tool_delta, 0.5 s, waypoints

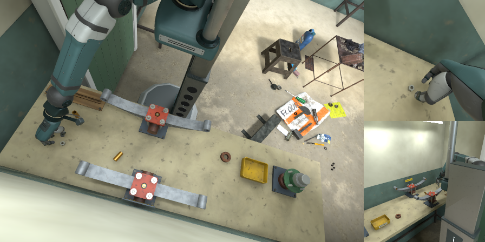R -353 814 212, 0 100 1, -69 1 -72, 16, tips 15 25 124, 15 69 125, 6 44 74. Base. Camera 866, 19 91 37, 98 -21 0

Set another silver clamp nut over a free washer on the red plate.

R509502521499501500501t500500500i499500500m500499499
